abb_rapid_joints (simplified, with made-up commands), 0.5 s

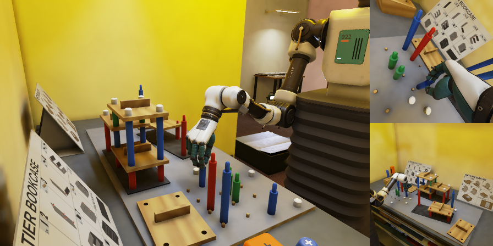R joints 20 -1 95 9 -79 -15, 540 -198 96, 0 0 -100, 96 27 0, 14, tips 15 32 124, 24 61 125, 6 61 125, -10 40 66, -21 39 59. Torso joints 447. Base. Camera 1035 330 450, -59 -75 -30, -78 62 1
MoveAbsJ [19.9,-0.7,95.4,8.7,-79.3,-14.7], v10, fine, tool0;
g_MoveTo 14.2;
Set_thumb [15.1,31.6,124.1];
Set_index [23.8,60.8,125.3];
Set_middle [6.2,60.8,125.1];
Set_ring [-10.0,40.3,65.9];
Set_little [-21.0,38.8,59.3];
Set_torso [447.4];
Set_base [0.0,0.0,0.0];

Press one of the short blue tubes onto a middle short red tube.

g_MoveTo 0.0;
Set_thumb [15.2,35.6,124.1];
Set_index [23.9,50.9,125.5];
Set_middle [6.3,51.0,125.3];
Set_ring [-10.0,40.2,65.7];
Set_little [-21.5,38.7,58.9];
